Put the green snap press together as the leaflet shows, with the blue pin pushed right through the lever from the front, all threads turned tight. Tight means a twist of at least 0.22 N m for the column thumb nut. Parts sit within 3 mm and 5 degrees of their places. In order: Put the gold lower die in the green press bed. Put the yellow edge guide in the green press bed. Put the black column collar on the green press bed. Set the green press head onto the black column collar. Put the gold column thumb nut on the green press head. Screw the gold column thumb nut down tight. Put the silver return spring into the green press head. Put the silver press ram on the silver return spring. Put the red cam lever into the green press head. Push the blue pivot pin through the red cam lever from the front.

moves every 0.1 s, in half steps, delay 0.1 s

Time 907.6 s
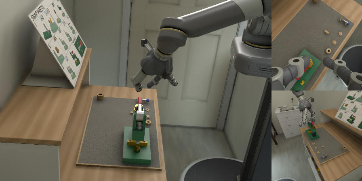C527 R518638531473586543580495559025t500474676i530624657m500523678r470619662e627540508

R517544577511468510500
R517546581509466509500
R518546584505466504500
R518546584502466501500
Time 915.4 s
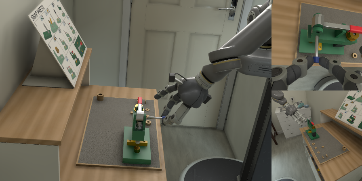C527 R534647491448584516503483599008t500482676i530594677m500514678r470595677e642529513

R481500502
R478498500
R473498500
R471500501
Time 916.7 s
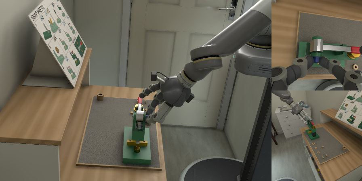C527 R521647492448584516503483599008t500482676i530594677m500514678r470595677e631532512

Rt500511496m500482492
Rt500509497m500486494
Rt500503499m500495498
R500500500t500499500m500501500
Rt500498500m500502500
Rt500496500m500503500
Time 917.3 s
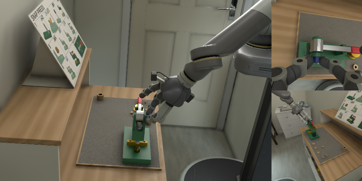C527 R521647492448584516503483599011t500480676i530594677m500515678r470595677e631532512

Rt500495500m500504500
Rt500494500i500515492m500507500r500515492
Rt500496500i500520488m500505500r500517491
Rt500499500i500521487r500517490
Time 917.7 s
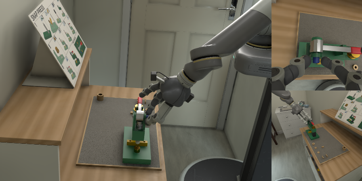C527 R521647492448584516503483599022t500475676i530605671m500521678r470606671e631532512

R502500501t500498500i500516489m500504500r500513490
R506500501t500490500i500511492m500512500r500510492
R515494501t500483500i500508494m500519500r500511491
R529478499i500505496
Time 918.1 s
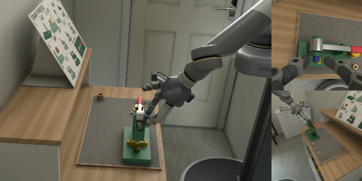C527 R522646492448584516503483599039t500468676i530622660m500531678r470619661e633531512

R540460499r500505496
R547436500e543456530
R547418500e538442545
R542414500e523434560
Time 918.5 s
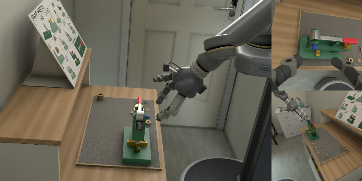C527 R531636491448584516503484599059t500458676i530625657m500541678r470625657e639525516

R537420502t500499500e507436563
R524440500e497450552
R516464499e493470534
R506484501e495486515
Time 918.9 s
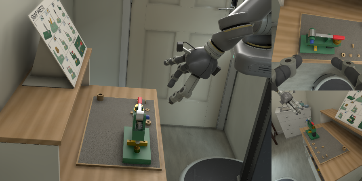C527 R538620491448584516503484599060t500458676i530625657m500541678r470625657e642510531

Re498496504
hold
hold
hold
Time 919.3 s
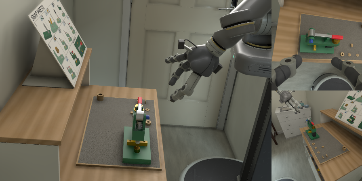C527 R539619491448584516503483599060t500458676i530625657m500541678r470625657e642510531

hold
hold
hold
hold
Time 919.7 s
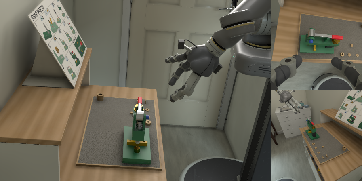C527 R539619491448584516503483599060t500458676i530625657m500541678r470625657e642510531

hold
hold
hold
hold
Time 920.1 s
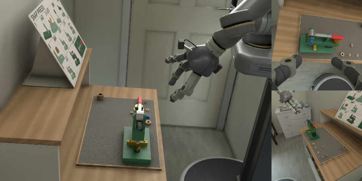C527 R539619491448584516503483599060t500457676i530625657m500541678r470625657e642510531

done
